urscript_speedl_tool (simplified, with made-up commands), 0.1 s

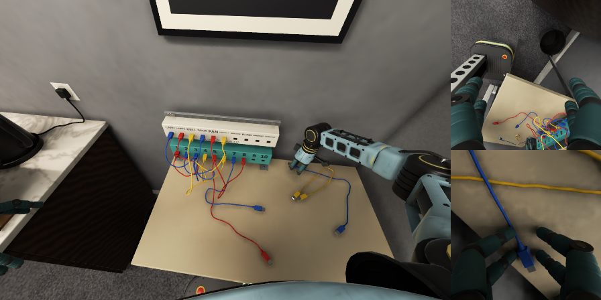R 335 651 431, 1 100 0, -71 0 -70, 27, tips 19 -21 131, 19 22 131, -19 22 131, -19 -21 131. L -474 425 97, 25 96 9, -33 -1 94, 112, tips 19 66 131, 19 -66 131, -19 -66 131, -19 66 131. Base. Camera 1446, 0 77 63, 100 0 0

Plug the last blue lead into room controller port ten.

right: speedl(in_tool([0.002, -0.003, 0.002, 0.00, 0.00, 0.00]), a=5)
right: rq_move(199)
right: set_thumb([0.000, 0.029, -0.004])
right: set_index([0.000, -0.032, 0.002])
right: set_middle([0.000, -0.025, 0.000])
right: set_ring([0.000, 0.020, 0.000])
left: speedl(in_tool([0.000, 0.000, 0.000, 0.00, 0.00, 0.00]), a=5)
left: rq_move(0)
left: set_thumb([0.000, 0.000, 0.000])
left: set_index([0.000, 0.000, 0.000])
left: set_middle([0.000, 0.000, 0.000])
left: set_ring([0.000, 0.000, 0.000])
set_base([0.000, 0.000, 0.00])
